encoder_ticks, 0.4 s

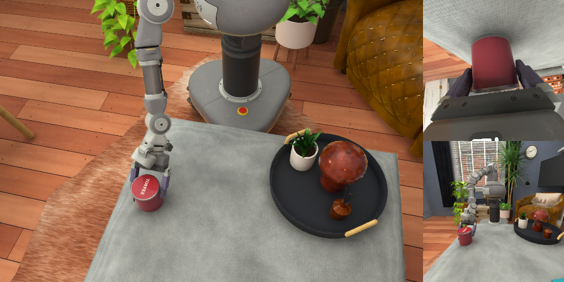R joints -8 112 39 52 -8 -16 -52, 599 347 64, 53 48 -70, -67 74 0, 94. Torso joints 39. Camera 655 930 1087, -26 -51 -82, -85 52 -5
1958,3319,2495,2638,1961,1864,1455,94,39

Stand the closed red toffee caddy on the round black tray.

1954,3325,2499,2625,1957,1869,1457,94,39
